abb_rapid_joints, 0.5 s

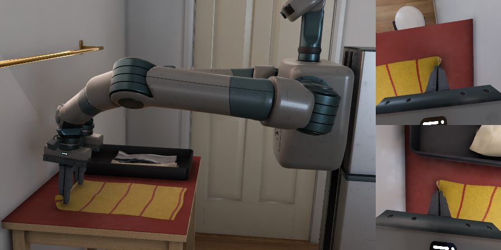R joints 89 9 -102 60 90 -75 -39, 766 -42 20, 10 0 -99, -99 0 -10, 2. L joints 100 14 -124 69 106 -61 -41, 755 113 19, 11 0 -99, 99 0 11, 2. Torso joints 623. Base. Camera 276 1257 539, 10 -97 -23, -99 -11 3
T_ROB_R: MoveAbsJ [88.9,9.1,-102.0,59.8,90.3,-75.0,-38.6], vmax, fine, tool0;
T_ROB_R: g_MoveTo 1.9;
T_ROB_L: MoveAbsJ [99.6,14.2,-123.9,68.9,106.4,-60.8,-40.5], vmax, fine, tool0;
T_ROB_L: g_MoveTo 2.5;
Set_torso [622.8];
Set_base [0.0,0.0,0.0];

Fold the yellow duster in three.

T_ROB_R: MoveAbsJ [88.7,8.8,-101.9,58.8,90.4,-75.0,-39.3], vmax, fine, tool0;
T_ROB_R: g_MoveTo 19.9;
T_ROB_L: MoveAbsJ [99.2,13.8,-123.4,67.1,106.7,-61.4,-41.8], vmax, fine, tool0;
T_ROB_L: g_MoveTo 28.5;
Set_base [0.0,0.1,0.0];
